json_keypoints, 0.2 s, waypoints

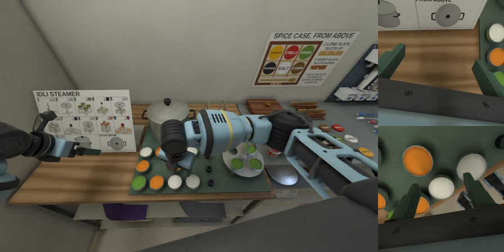R 416 -33 90, 6 -4 -100, -58 -81 -1, 70. L 530 304 162, 46 -22 -86, -43 -90 0, 110. Base. Head -12 45. Camera 164 -17 573, 69 -15 -71, -21 -98 0
{"right": {"points": [408.4, -28.4, 210.1, 442.1, 4.0, 90.7, 389.4, -69.3, 90.0]}, "left": {"points": [475.4, 330.0, 265.8, 502.2, 245.1, 162.4, 558.2, 362.5, 162.2]}, "base": [0.0, 0.0, 0.000], "head": [-0.211, 0.783]}

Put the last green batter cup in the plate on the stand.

{"right": {"points": [412.3, 21.1, 207.2, 446.7, 53.6, 88.1, 389.0, -15.8, 86.7]}, "left": {"points": [475.5, 330.3, 266.1, 502.4, 245.3, 162.8, 558.3, 362.6, 162.6]}, "base": [-0.2, 0.1, 0.000]}
